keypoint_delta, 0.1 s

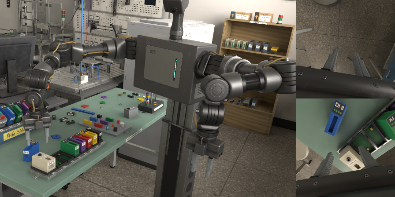R -435 638 1202, 0 100 0, 85 0 52, 66. L 224 519 866, 0 100 0, 83 0 -56, 39. Base. Camera 761, 3 31 95, 100 -9 0

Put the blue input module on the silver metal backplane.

R470503536488500531512500469 L500500500 B500500500
